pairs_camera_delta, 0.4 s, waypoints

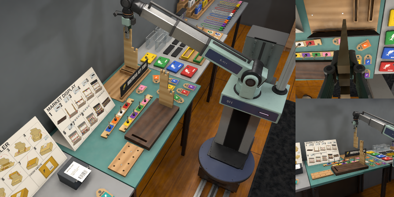R -123 -399 1840, -4 73 69, 49 -59 64, 11. Base. Camera 2148, 0 -73 -68

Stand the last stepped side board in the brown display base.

position x=+21 y=+125 z=-136 rotation rx=-0.2 ry=+0.1 rz=+0.8 grip=-11 | base forward=+0 left=+0 turn_left=+0.0
